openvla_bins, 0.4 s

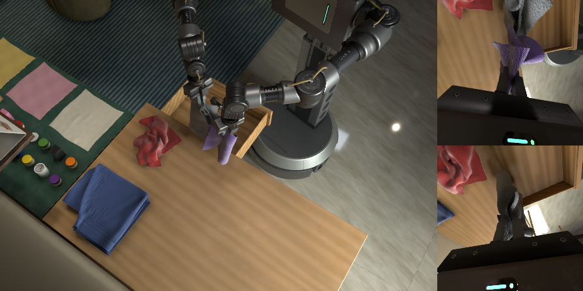R -71 -172 1698, 9 61 79, 75 -56 35, 10. L 24 -57 1634, -12 34 93, 87 -42 27, 9. Base. Camera 2482, -3 -45 -89

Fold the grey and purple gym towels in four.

128 128 127 128 128 128 12 128 129 128 128 128 128 10 128 128 97
